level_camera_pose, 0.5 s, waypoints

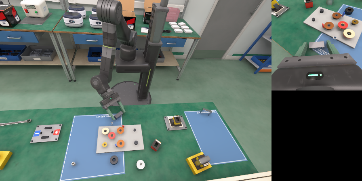R -36 666 401, 55 61 -57, -72 0 -70, 69. Base. Camera 687, 8 74 67, 99 -10 0
R491666350555561443428500430069 B500500500

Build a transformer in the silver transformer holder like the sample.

R491667350555561443429500430042
